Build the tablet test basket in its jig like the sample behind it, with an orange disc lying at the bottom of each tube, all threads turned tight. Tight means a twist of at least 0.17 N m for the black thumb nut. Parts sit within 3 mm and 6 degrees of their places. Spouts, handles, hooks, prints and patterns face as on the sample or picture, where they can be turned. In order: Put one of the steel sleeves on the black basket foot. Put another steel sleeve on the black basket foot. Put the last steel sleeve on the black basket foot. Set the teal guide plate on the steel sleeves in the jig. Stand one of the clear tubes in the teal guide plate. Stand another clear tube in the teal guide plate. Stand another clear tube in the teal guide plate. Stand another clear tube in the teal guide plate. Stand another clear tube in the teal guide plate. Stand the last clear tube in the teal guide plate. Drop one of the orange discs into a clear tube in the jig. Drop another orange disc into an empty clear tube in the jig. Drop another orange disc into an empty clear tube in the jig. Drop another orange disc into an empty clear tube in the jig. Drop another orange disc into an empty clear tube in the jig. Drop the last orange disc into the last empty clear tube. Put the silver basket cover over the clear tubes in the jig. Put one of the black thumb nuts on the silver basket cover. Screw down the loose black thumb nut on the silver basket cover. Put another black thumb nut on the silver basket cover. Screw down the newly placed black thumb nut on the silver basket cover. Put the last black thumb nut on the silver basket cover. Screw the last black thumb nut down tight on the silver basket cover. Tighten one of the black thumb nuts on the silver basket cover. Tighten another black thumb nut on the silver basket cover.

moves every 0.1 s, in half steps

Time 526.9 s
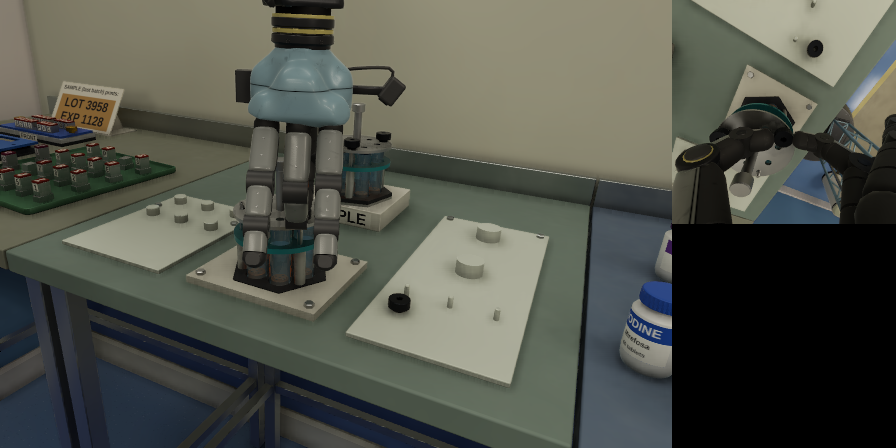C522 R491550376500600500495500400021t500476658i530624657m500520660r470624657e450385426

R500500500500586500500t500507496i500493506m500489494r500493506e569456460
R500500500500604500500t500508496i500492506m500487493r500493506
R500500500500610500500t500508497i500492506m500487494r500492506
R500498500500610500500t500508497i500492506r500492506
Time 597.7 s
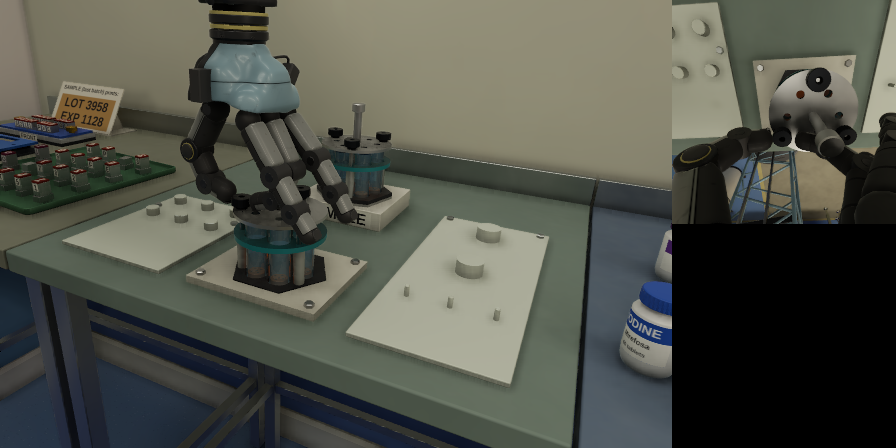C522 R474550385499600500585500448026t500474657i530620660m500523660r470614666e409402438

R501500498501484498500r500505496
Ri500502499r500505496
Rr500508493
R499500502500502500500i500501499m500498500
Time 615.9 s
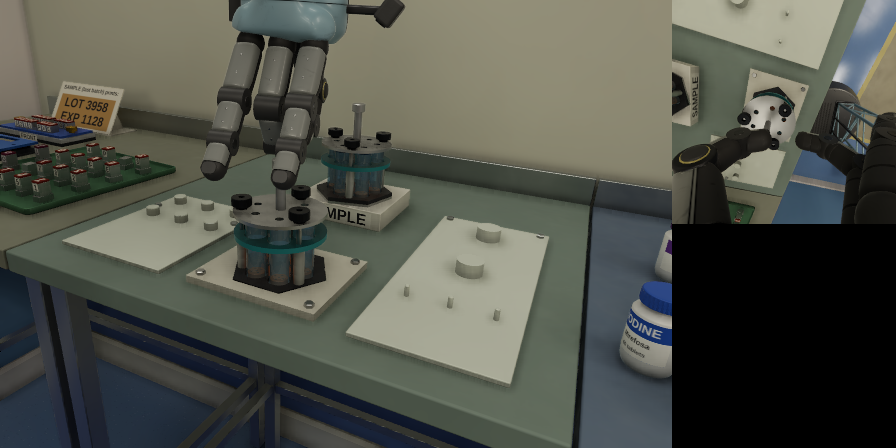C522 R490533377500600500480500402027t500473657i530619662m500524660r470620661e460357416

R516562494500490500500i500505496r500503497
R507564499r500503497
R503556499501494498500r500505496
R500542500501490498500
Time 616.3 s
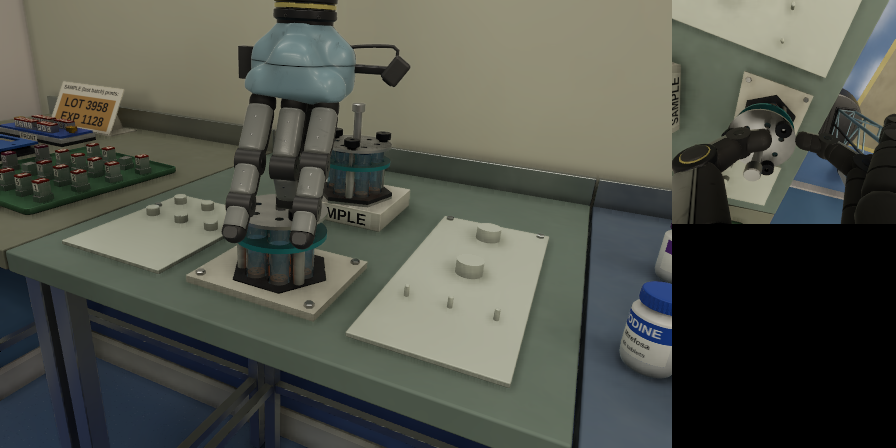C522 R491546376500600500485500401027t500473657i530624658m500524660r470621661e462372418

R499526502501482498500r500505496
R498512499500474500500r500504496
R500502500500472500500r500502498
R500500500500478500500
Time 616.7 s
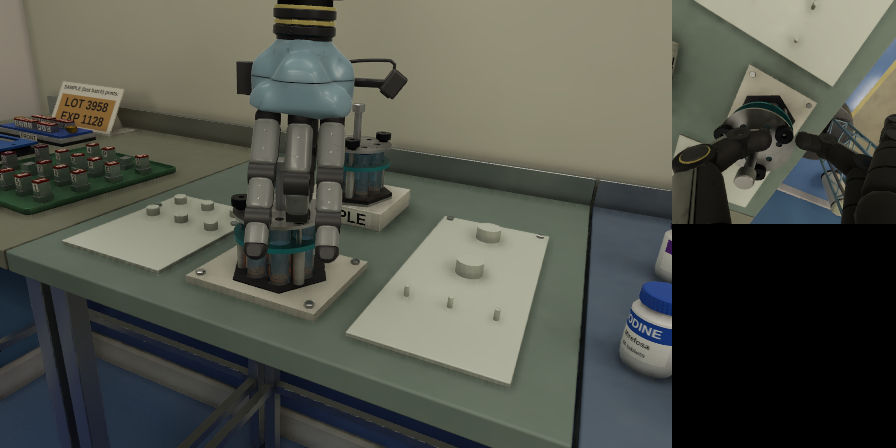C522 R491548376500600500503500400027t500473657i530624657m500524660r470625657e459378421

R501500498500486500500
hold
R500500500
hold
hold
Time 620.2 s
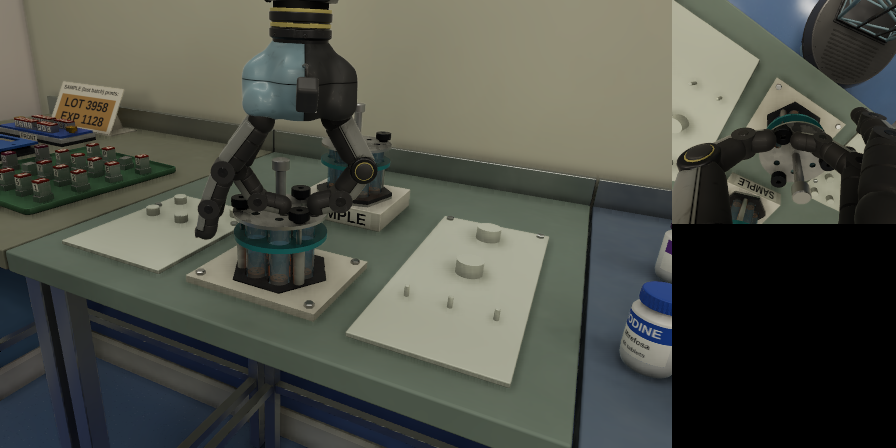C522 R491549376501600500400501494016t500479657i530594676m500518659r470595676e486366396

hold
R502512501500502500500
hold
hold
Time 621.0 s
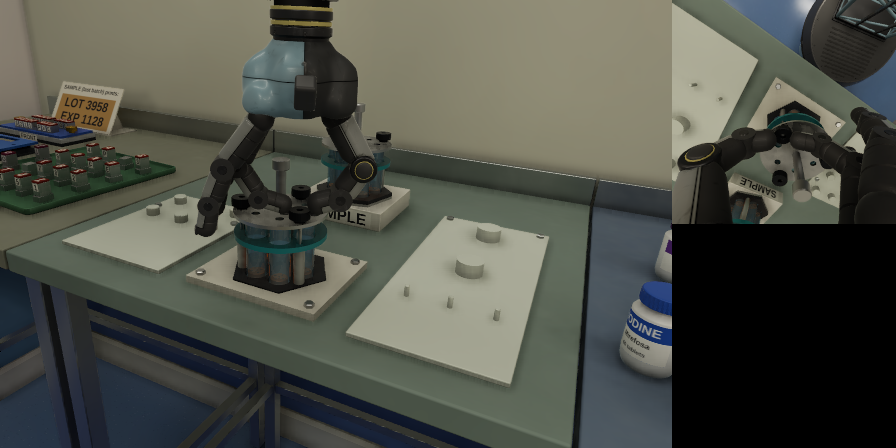C522 R491548376500600500400500493016t500478658i530594676m500517660r470595676e487365396

R500498500500452500500t500498499
R500498500500412500500m500502500
R497500501500392500500t500496500i500502499m500503500r500502499
R498500499500396500500i500507497m500504500r500507497
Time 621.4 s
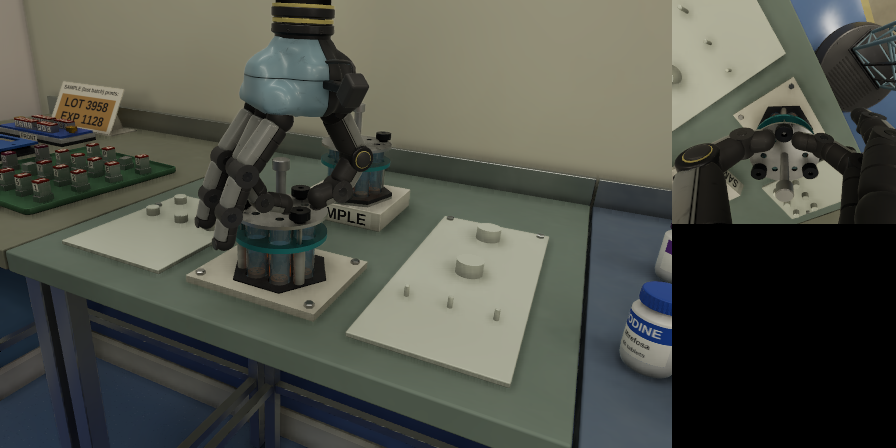C522 R491548376500600500419500442020t500476657i530594676m500520659r470595676e479367405

R499500497500436500500i500518490m500504500r500517491
R500500500500478500500i500520489r500517490e486504513
Rt500499501i500516490m500502501r500516490
Ri500512491r500513490
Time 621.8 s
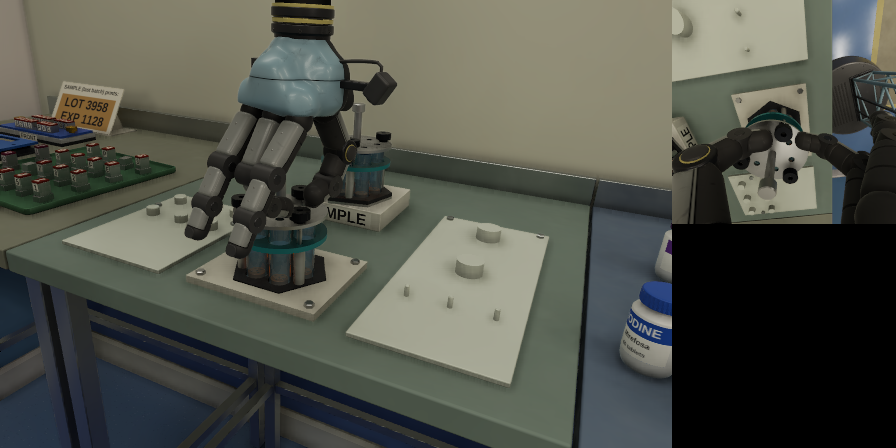C522 R491548376500600500439500421026t500474657i530615665m500524660r470613666e473369410

Rt500503501i500510492m500499501r500512490
R500500500t500506500m500495500
Rr500504496
Rt500504500m500495500
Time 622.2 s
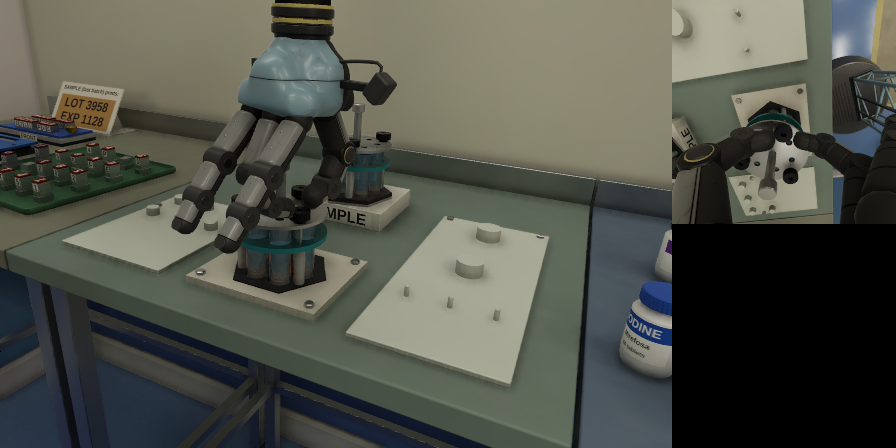C522 R491548376500600500439500421019t500478658i530625657m500520660r470624657e473369410

Rt500503500m500495500
Rt500497500m500495500
Rt500500499m500496498r500500501
R500502500t500506496i500496503m500489493r500497503
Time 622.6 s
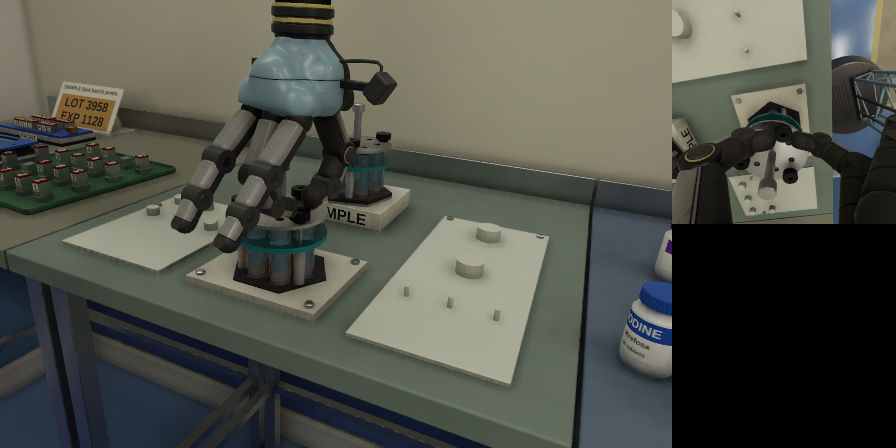C522 R491548376500600500438500421016t500478658i530625657m500517661r470625657e473369410

Rt500511494i500493506m500482489r500493506
Rt500512494i500493506m500480488r500493506
Rt500513494i500492506m500479488r500492506
Ri500492506r500492506
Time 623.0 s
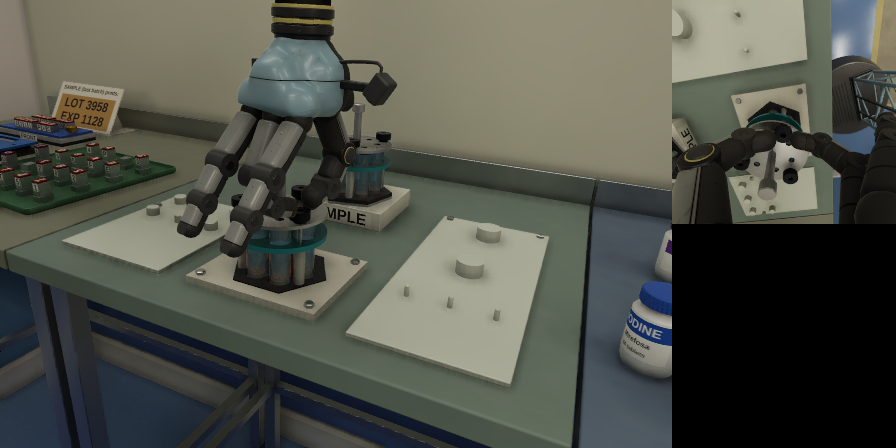C522 R491548376500600500439500421016t500479658i530617664m500518660r470617663e473369410

Ri500492506r500492506
Ri500492505m500478487r500492505
Ri500492505r500492505
Ri500493504r500492505
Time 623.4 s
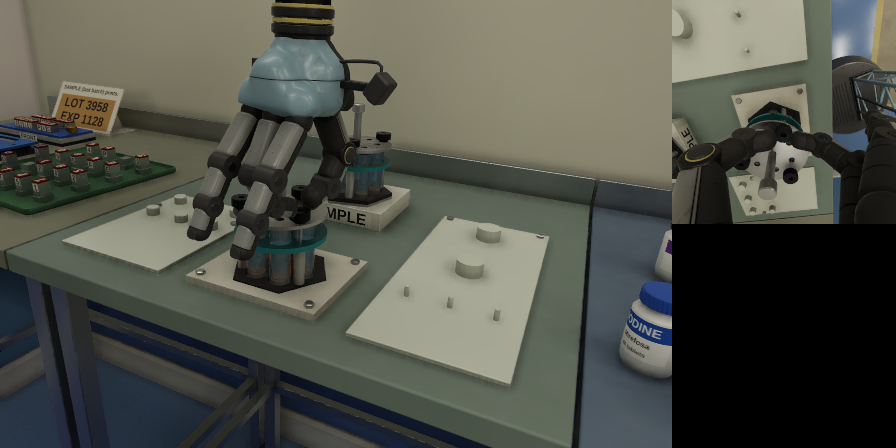C522 R491548376500600500438500421016t500479658i530607670m500518661r470607670e473369410

R500506500i500493504r500492505
R500510500i500494503r500492504
R500514500500510500500
R500516500498522499500i500496502
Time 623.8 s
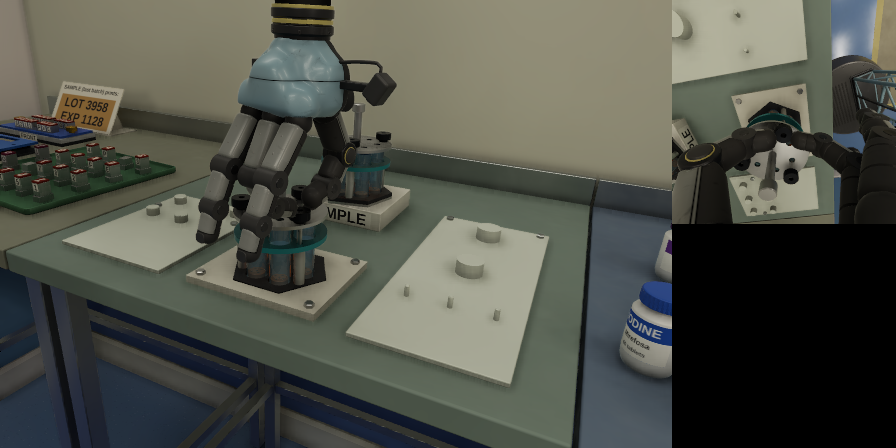C522 R491548376500600501436501423016t500479657i530600674m500518660r470598675e474370410

R500516500500544500500i500496502m500478488r500497501
R499514502500566500500
R500512500499578502500
R502510501499576502500
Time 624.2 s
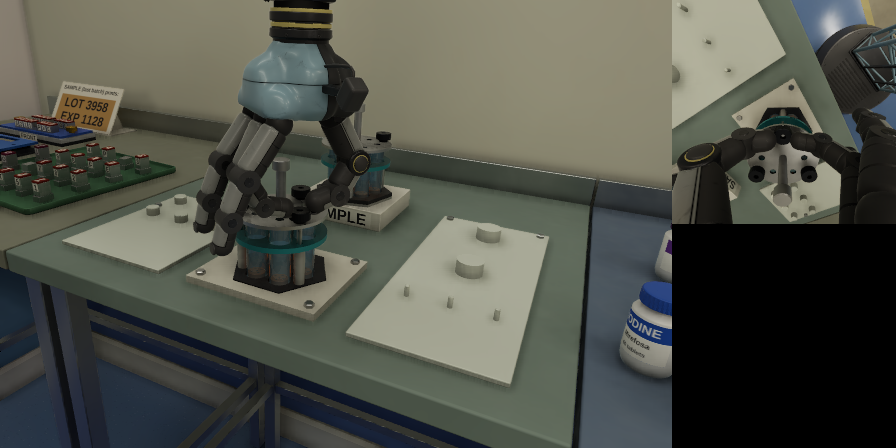C522 R491549376500600500410500456016t500479657i530596676m500518659r470595676e481367402

R502510501500556500500
R502510501500532500500
R501510503500514500500
hold
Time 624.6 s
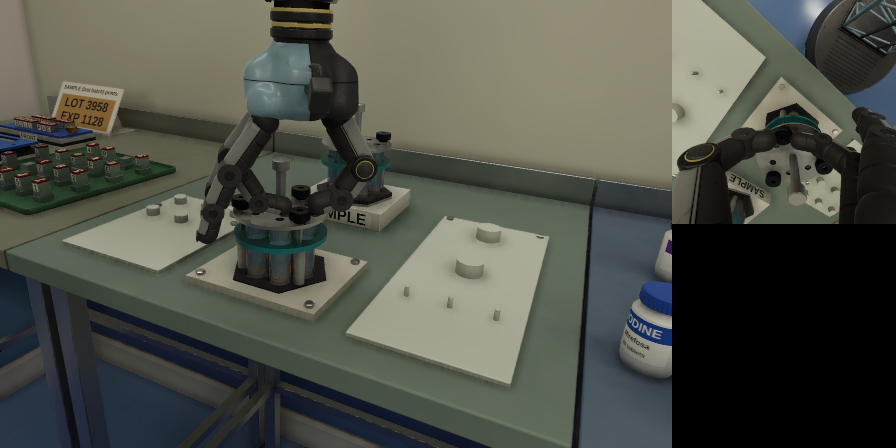C522 R491549376501600500402500481016t500479657i530596676m500518659r470595676e485366398

hold
R501506503t500510495i500499500m500484492
R502500501t500503499m500494498
R502498501t500499500i500501500m500499500
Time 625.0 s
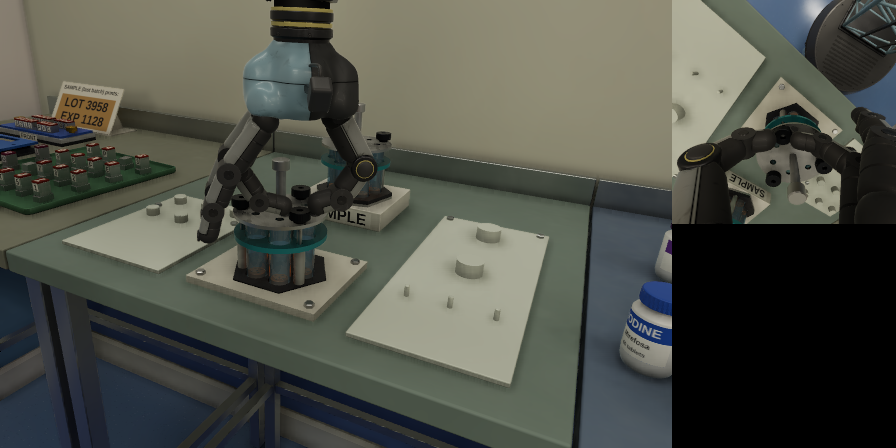C522 R491548376500600500402500481016t500478658i530595676m500518660r470595676e485366398

R501492503i500501500m500501500
R501474503t500498500
R500454504t500498500m500502500
R498432516500496500500t500496500i500510494m500505500r500511494
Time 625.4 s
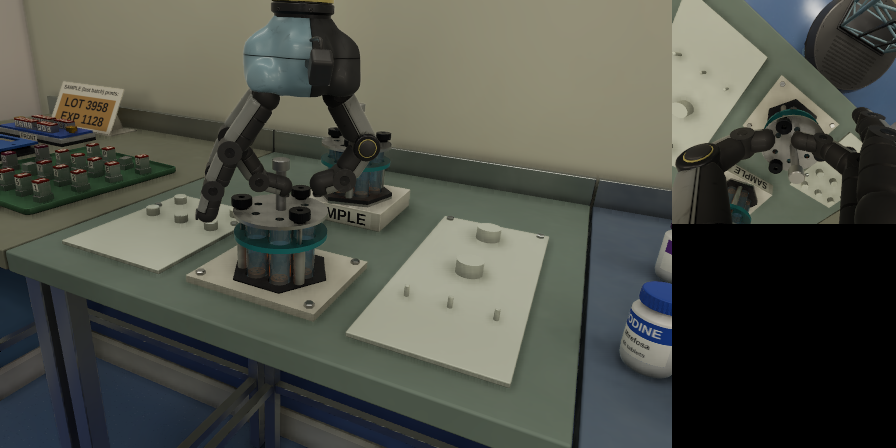C522 R491543377501600500402501482018t500477658i530596676m500519660r470595676e485360397

R495420537500488500500i500516490m500505500r500517491
R494436567499480502500i500517490r500517490
R492468586499474502500i500516489r500516490
R496512572500478500500i500513491r500513490
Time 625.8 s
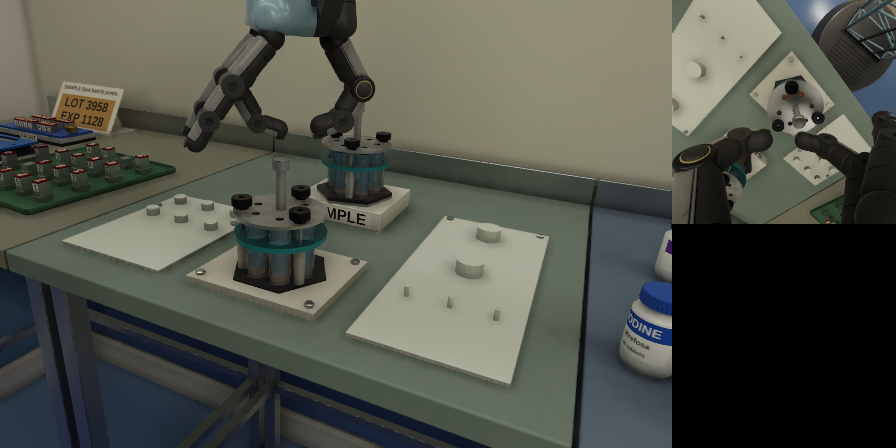C522 R490531391500600500406500466026t500474657i530617664m500523660r470617663e481346394

R497546549500486500500i500509492r500510492
R496564524i500506495
R499566508500496500500r500505496
R500558500502494501500
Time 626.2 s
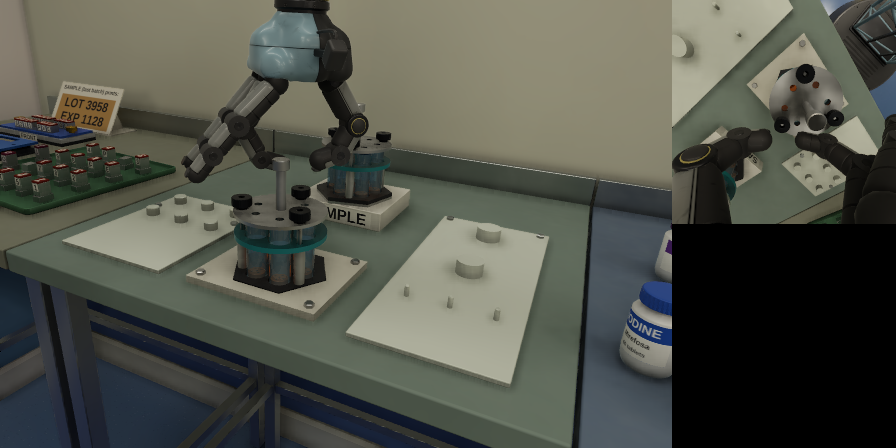C522 R489542396500600499407500462026t500474658i530624657m500523660r470621660e481357400

R499544502502490501500r500504496
R500524500501480498500r500502498
R501508498501470498500
R498500499500472500500e492502508
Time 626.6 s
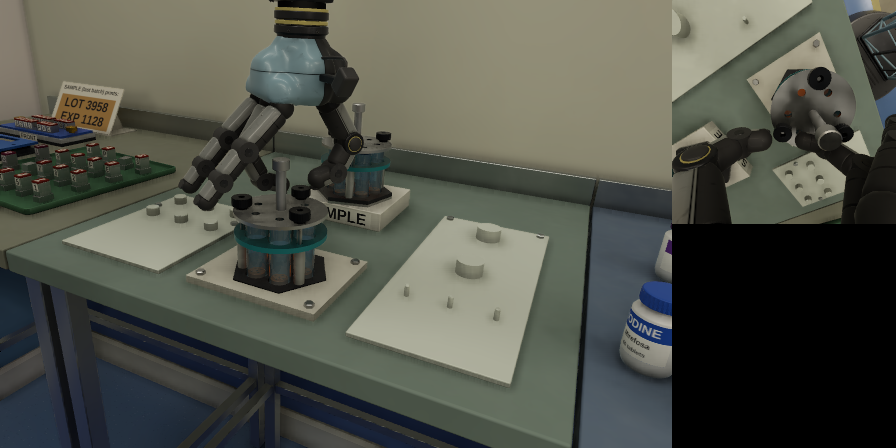C522 R489548396500600500415500447027t500474658i530625657m500524660r470625657e479364404

R500500500500480500500
R503500499500490500500
R500500500500496500500
hold
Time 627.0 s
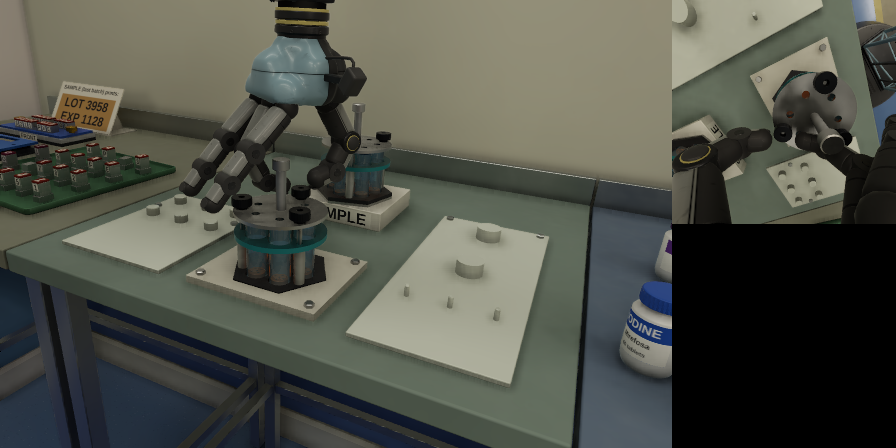C522 R489548396500600500419500441027t500474658i530625657m500524660r470625657e479364404

hold
R501500498t500502500m500499500
R503500499t500505500m500495500
hold
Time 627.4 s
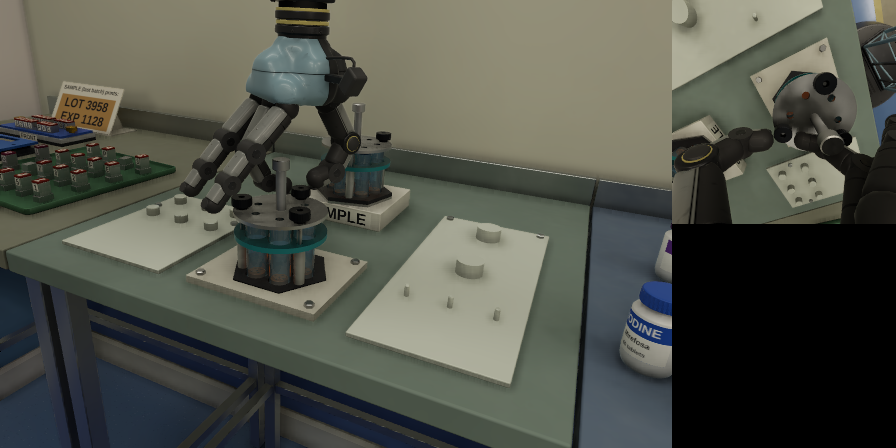C522 R490548396500600500419500441022t500476658i530625657m500521660r470625657e479364404

Rt500504500m500495500
Rt500503500m500495500
Rt500503500m500495500
Rt500499500m500499500
Rt500503498i500497503m500492496r500496503
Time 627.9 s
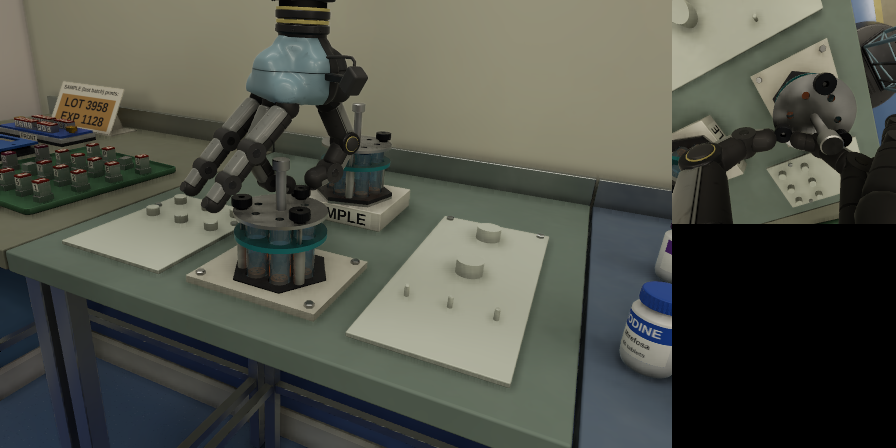C522 R490548396500600500419500441016t500478658i530625657m500517660r470625657e479364404

Rt500508495i500493506m500485491r500493506
Ri500493506r500493506
Rt500510495i500492506m500483491r500492506
Rt500511495i500492506r500492506
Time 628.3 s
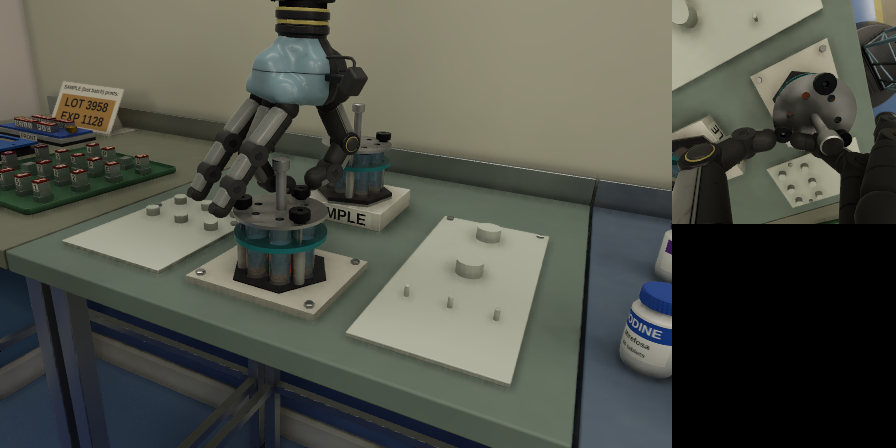C522 R490548396500600500419500441015t500479658i530616664m500517660r470616664e479364404

R500502500t500511494i500492506m500482490r500492506
R500506500i500492505m500481489r500492505
R500510500500502500500t500512494i500493504m500480489r500492505
R500514500500510500500t500512493i500495503m500479488r500493504
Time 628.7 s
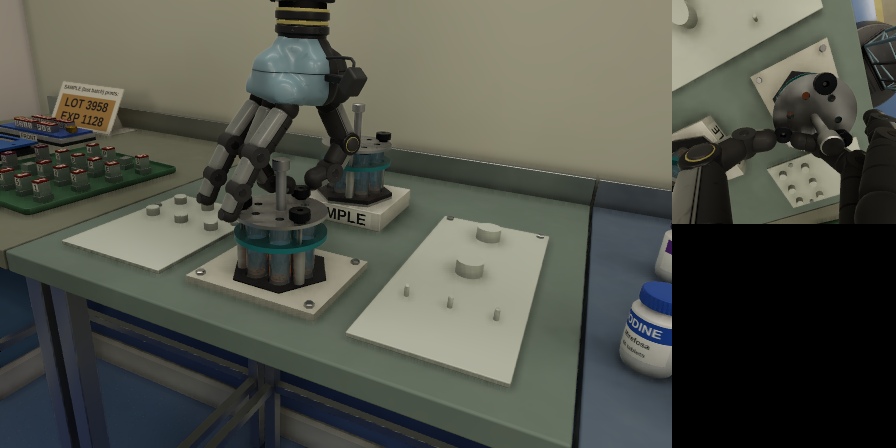C522 R490548396500600500419500442016t500479658i530606671m500518660r470606671e479364404

R500516500500522500500t500513493i500493504r500492504
R500516500500546500500i500493504m500478488r500493504
R500516500499568502500r500493503
R500514500499578502500i500496502r500495502
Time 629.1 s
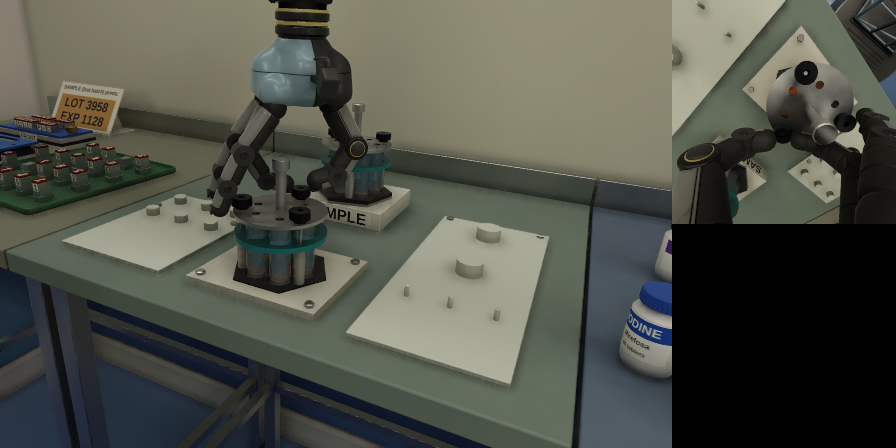C522 R490549396500600500403500476016t500479657i530600674m500518659r470597675e481364402

R500514500500580500500
R500514500500580500500
R500514500500578500500i500497501r500499501
R500514500499578502500
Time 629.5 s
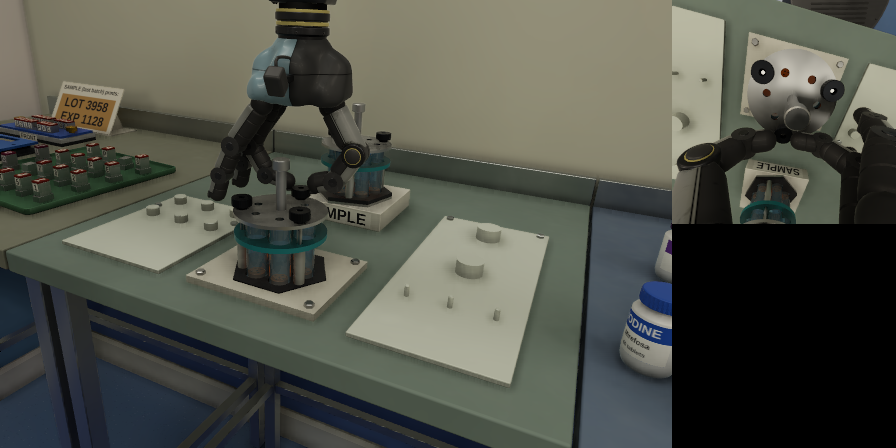C522 R490549396501600500404501527016t500479657i530597675m500518659r470595676e484364399

R500514500499576502500
R498514499500576500500e505514498
R498514499500576500500e501514503
R498514499500576500500e504514500
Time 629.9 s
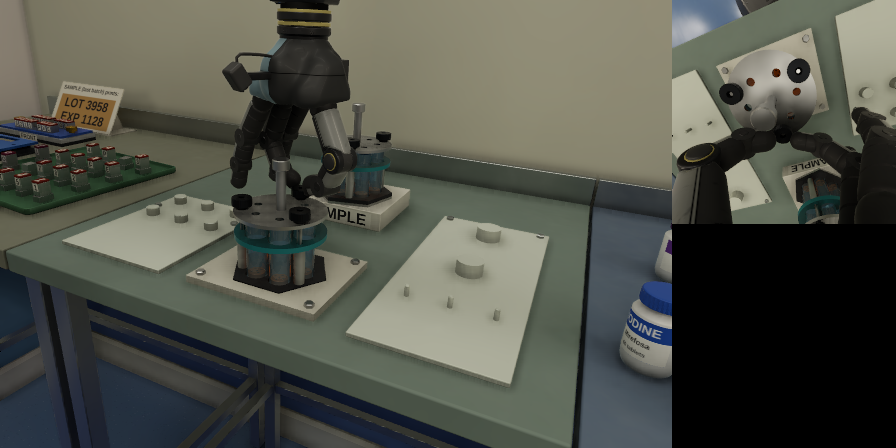C522 R490549396500600500433501574016t500478657i530595676m500518659r470595677e485364397

R498514499502574501500e509514495
R498514499502558501500
R497514501500536500500
R497514501500518500500
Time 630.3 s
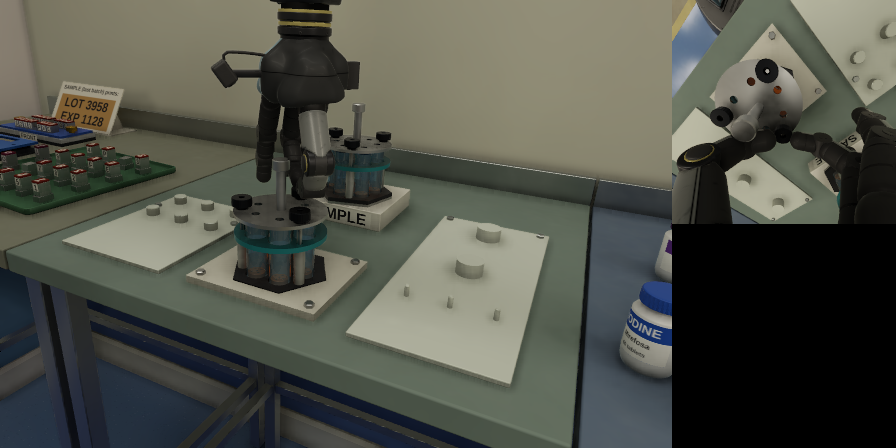C522 R490549396501600500471500596016t500478657i530595676m500518659r470595677e486364397

hold
hold
R497506501t500509496i500499500m500485493
R497498501500496500500t500502499i500499500m500496499
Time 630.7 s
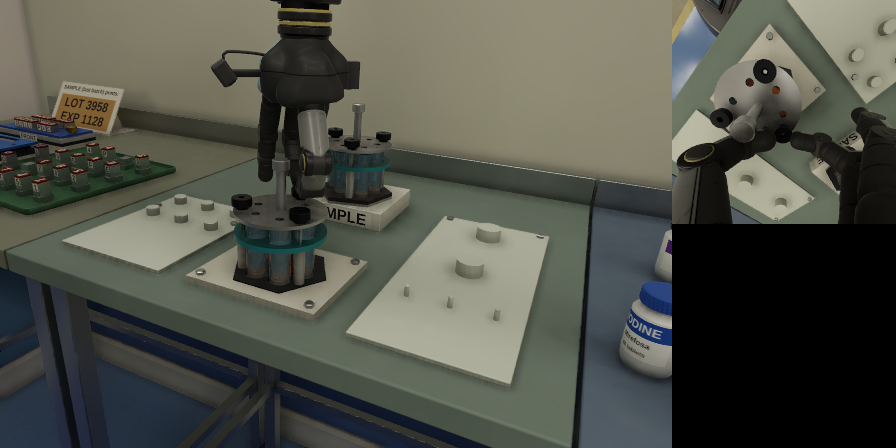C522 R490548396500600500471500596016t500478657i530595676m500517660r470595677e486364396

R497496501500494500500t500499500i500501500m500501500
R498498499500488500500i500501500
R498498499500458500500t500499500m500502500e492500510
R498500499500424500500t500498500i500505498m500504500r500505497
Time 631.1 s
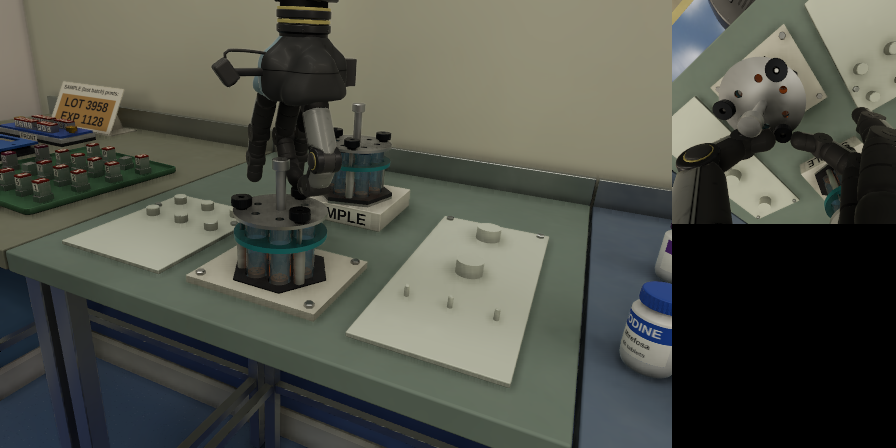C522 R490548396500600500450500587018t500477657i530596676m500518660r470595676e485363397

R497500501500408500500t500496500i500517491m500506500r500517491
R498500499500406500500i500517490r500520488
R501500498500406500500i500514490r500516490e477504523
R500500500500414500500i500511492r500514489
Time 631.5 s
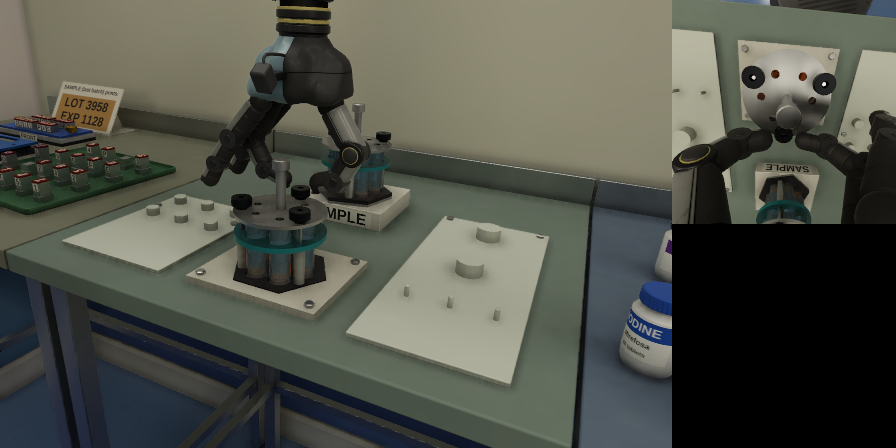C522 R490548396500600500406500534026t500474657i530614666m500524660r470615665e481363401

R497500501500446500500i500512491r500511492
hold
Ri500504496r500504497
Ri500502498
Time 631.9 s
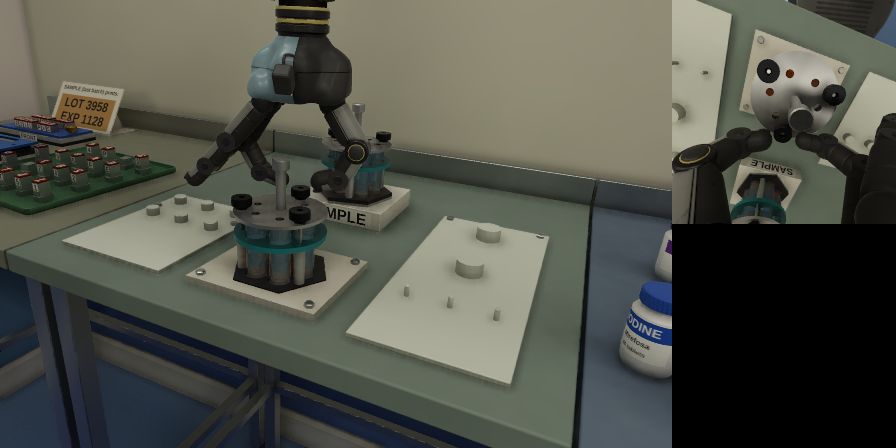C522 R490548396500600500402500518027t500474657i530622659m500524660r470624657e479364404

Rt500502500m500499500
Rt500505500m500496500
R503500499
Rm500496501
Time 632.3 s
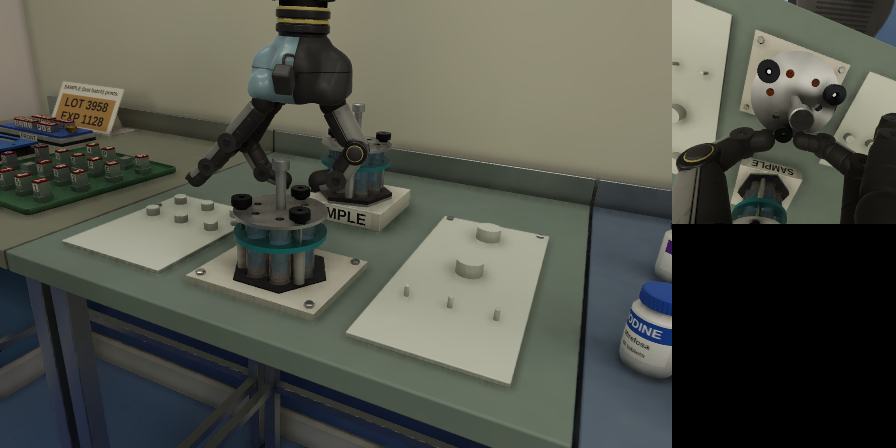C522 R490548396500600500402500519021t500477657i530622660m500521660r470625657e479364404

Rt500503501m500496501
Rm500495500
Rt500503500m500495500
Rt500504500m500499500
Rt500502498m500495497
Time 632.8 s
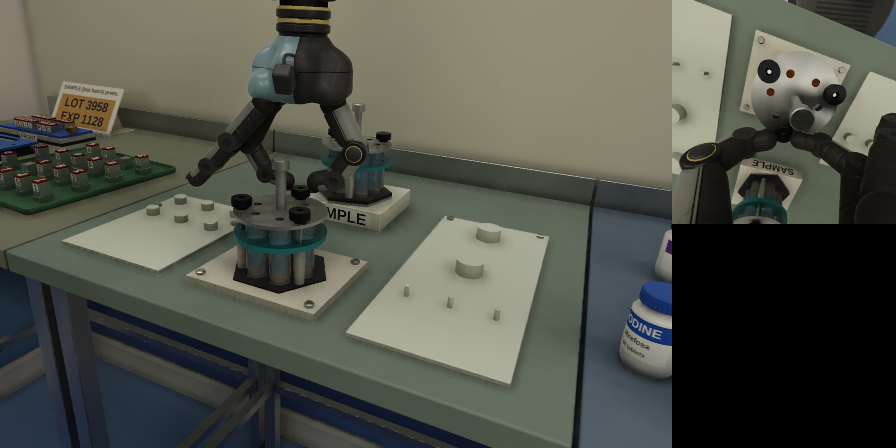C522 R490548396500600500402500519015t500479659i530622660m500518661r470625657e479364403

R500502500t500506496i500499501m500487493r500496503
Rt500511493i500495504m500479488r500492506
Rt500512493i500492506m500478487r500492506
Rt500513493i500491507r500492506
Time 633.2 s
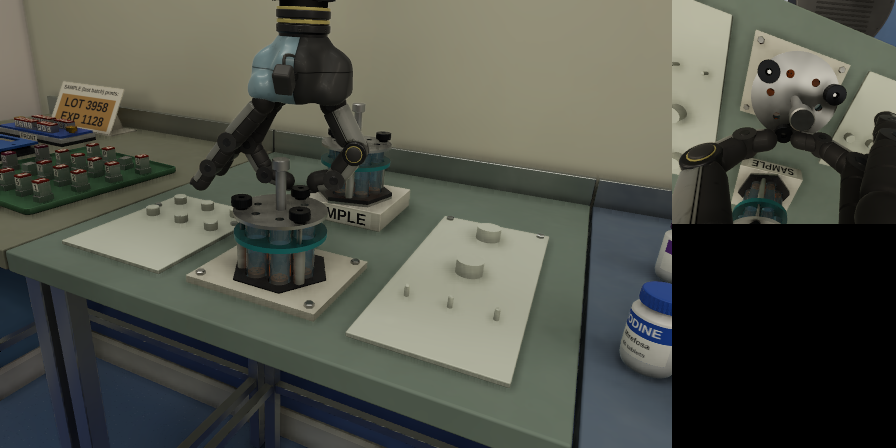C522 R490548396500600500402500519015t500479658i530615665m500518661r470617663e479364403

Ri500492506r500492506
Ri500492505r500492505
Ri500496503r500492505
Ri500497502r500492505
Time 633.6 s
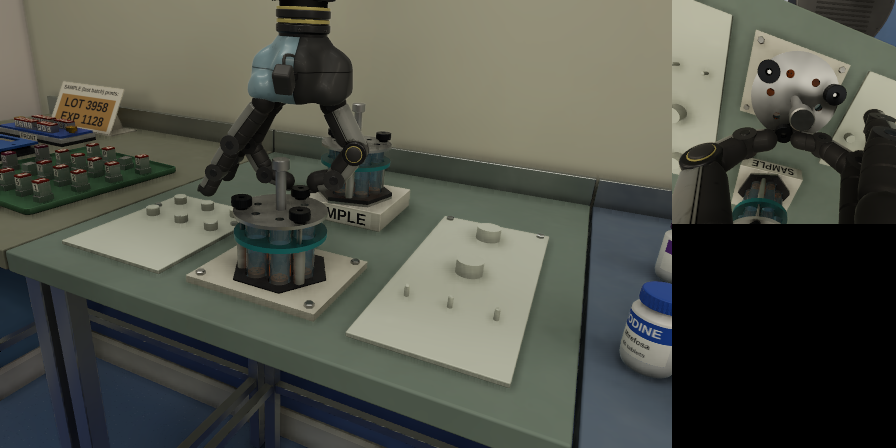C522 R490548396500600500402500519015t500480658i530608670m500518661r470607670e479364404

Ri500496502r500492505
R500506500i500499501r500492505
R500510500i500499501r500492504
R500514500500508500500i500498501m500477487r500495502
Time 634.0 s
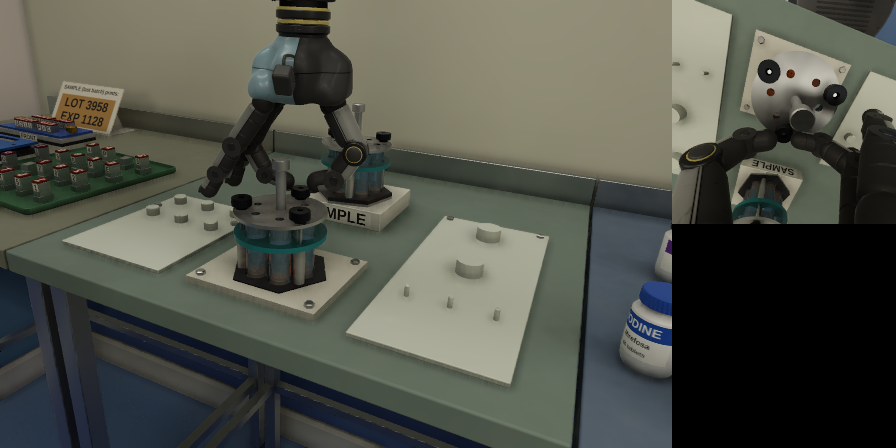C522 R490548396500600500402500519015t500480658i530606671m500518660r470598675e479364404

R500516500499522502500i500500499r500497501
R500516500499544502500t500513493i500502499r500498501
R500516500500562500500i500498501
R500516500500570500500
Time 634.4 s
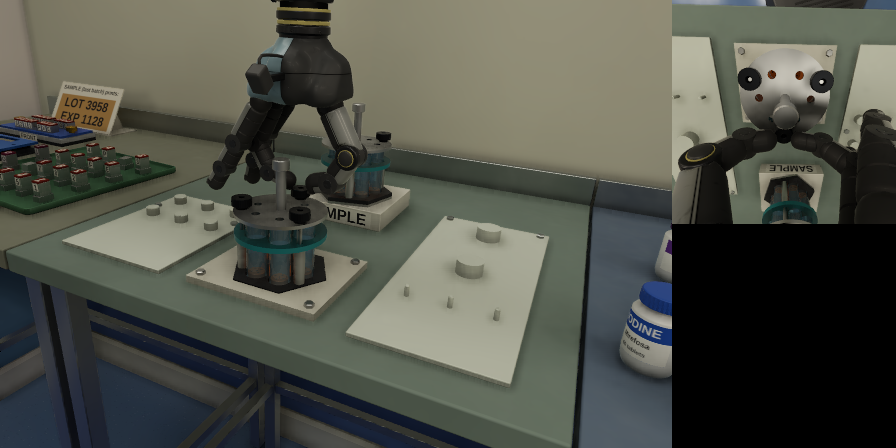C522 R490548396501600500415500552016t500479657i530604673m500518660r470595676e481364401

R500516500500574500500i500501499m500477488
R502514501500574500500
R502514501500570500500
R502514501500552500500
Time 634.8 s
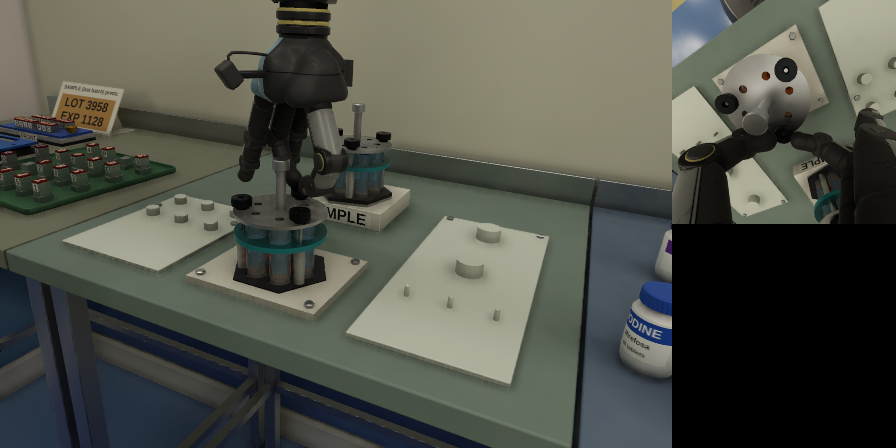C522 R490548396501600500451501587016t500479657i530603673m500518660r470595676e484364399

R500514500500530500500
R500514500501514503500e504514500
Re504514500
R500514500500502500500e501514503
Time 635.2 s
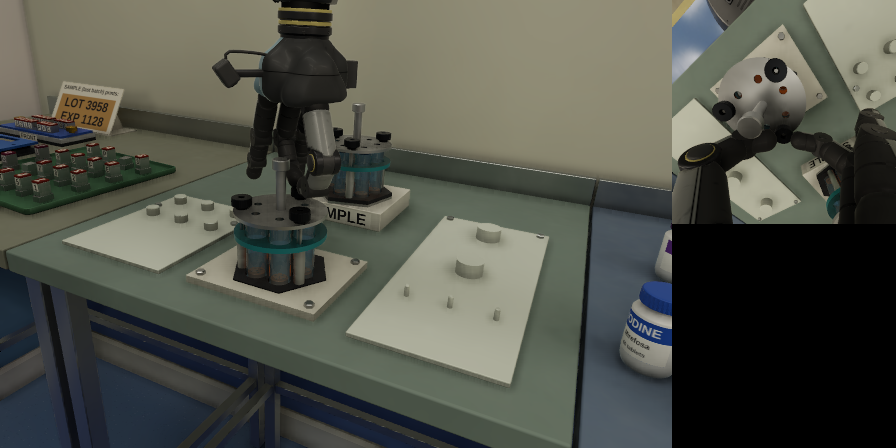C522 R490548396500600500458500591016t500479657i530603673m500518660r470595676e484364398

hold
hold
hold
R500506500500500500500t500510495i500504498m500483492
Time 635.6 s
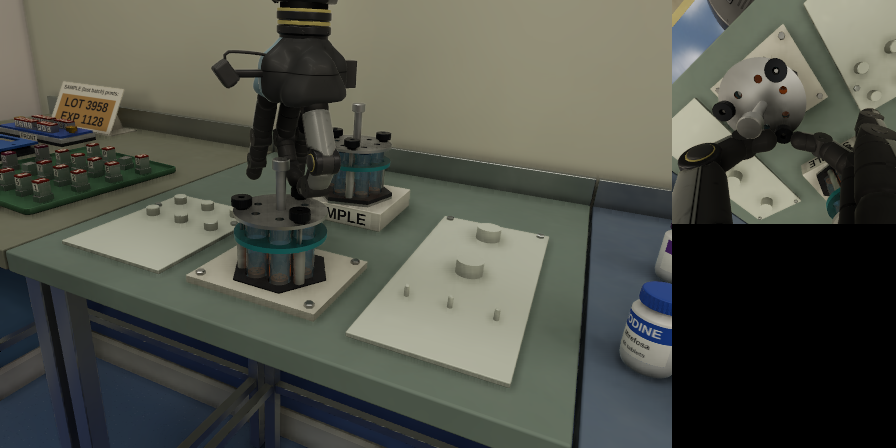C522 R490548396500600500458500591016t500479657i530603673m500518660r470595676e484364398

R500500500500498500500t500503499i500501499m500494498
R500498500500496500500t500499500i500499500m500500499
R500498500500490500500i500499501m500501500
R500498500500460500500t500498500i500496502
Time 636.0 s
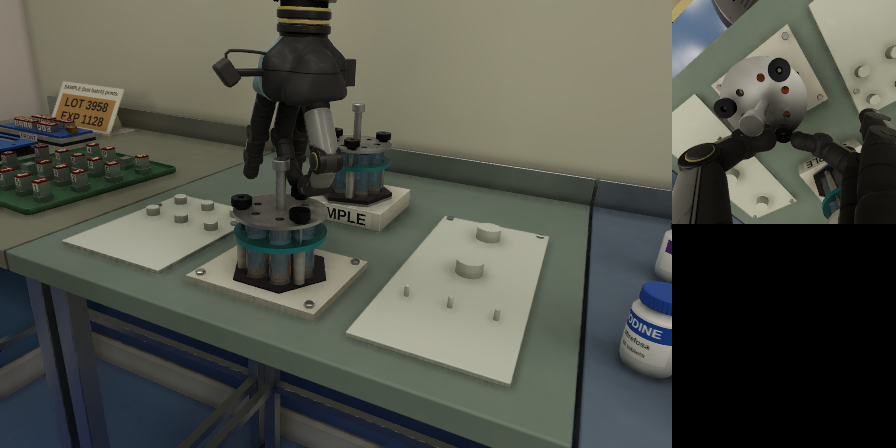C522 R490548396500600500451500587016t500479658i530604673m500518660r470595677e484363399

R500500500500426500500t500498500m500502500
R500500500500410500500t500496500i500501500m500504500r500504498
R498500499500414500500i500505498m500505500r500507497
R497500501500446500500t500497500i500514491r500517491
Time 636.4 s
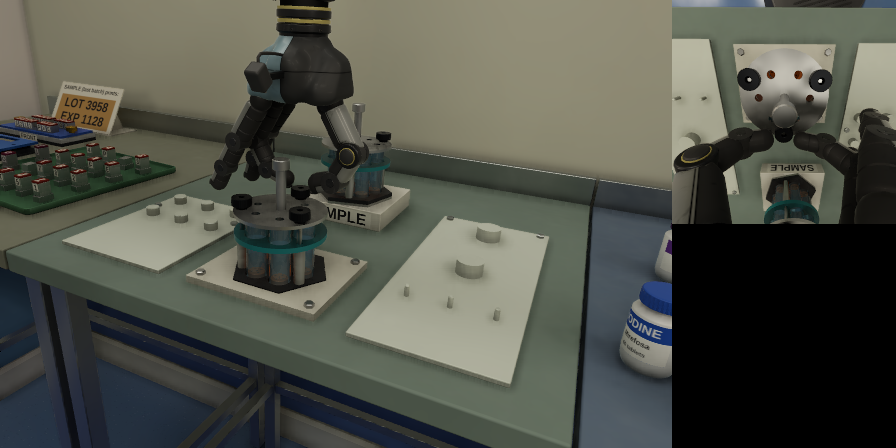C522 R490548396500600500410500543024t500475658i530605672m500522660r470600674e480363402

Rr500517490
R500500500500498500500i500515488r500519487
Ri500511491r500511492
Rt500503500i500512490m500498500r500510491
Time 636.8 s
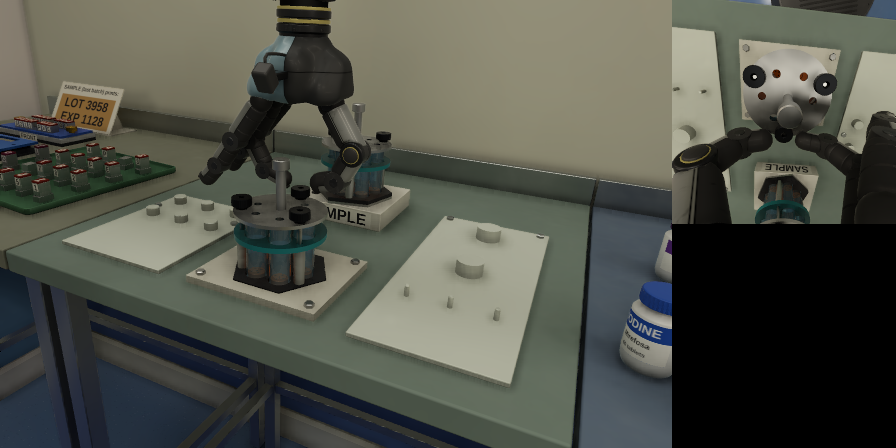C522 R490548396500600500408500540026t500474658i530616665m500524660r470620661e479364403

Rt500505500m500495500
hold
Rt500504500m500495500
Rt500503500m500495500
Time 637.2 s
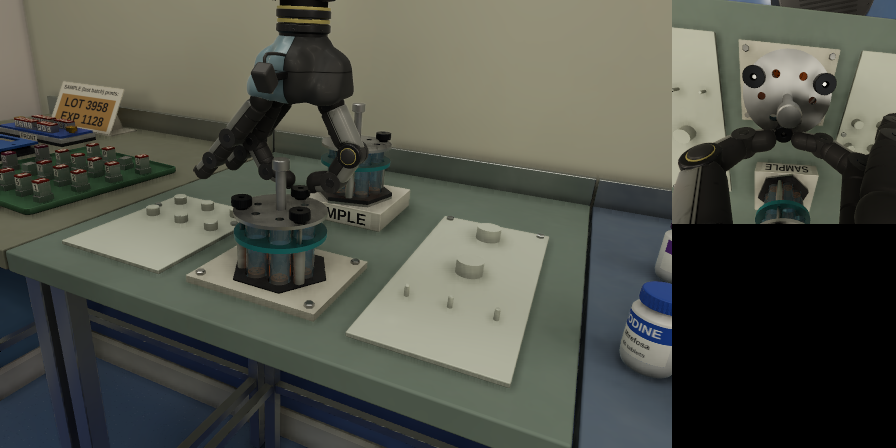C522 R490548396500600500408500540017t500479658i530623659m500519660r470619662e479364403

Rt500498500m500495500
Rt500501499m500496498r500505496
Rt500506496i500498501m500489493r500502498
R501502498t500511494i500494505m500482489r500498502
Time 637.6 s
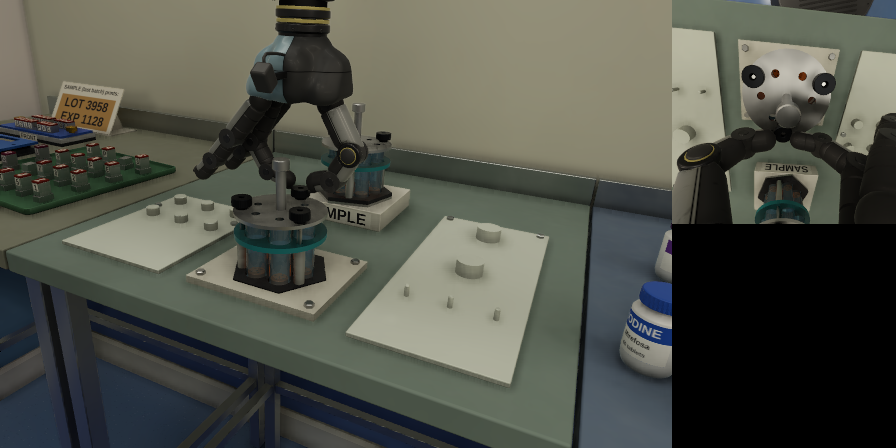C522 R490548396500600500409500540016t500478658i530622660m500518660r470620661e479364403

Rt500512494i500492507m500480488r500493505
Rt500513494i500493505m500479488r500493506
Ri500495504r500493505
Rt500513493i500495503r500492505
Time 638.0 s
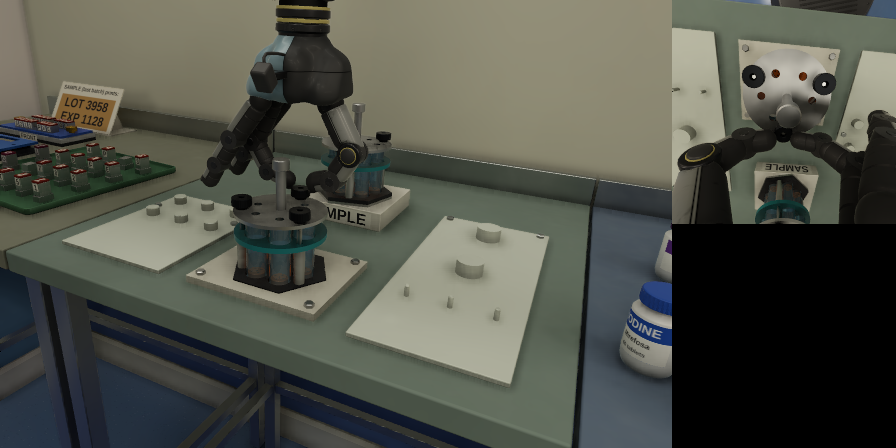C522 R490548396500600500409500540016t500479658i530611668m500518660r470611668e479364403

Ri500494504m500478487r500492505
hold
Ri500495503r500493504
R500506500
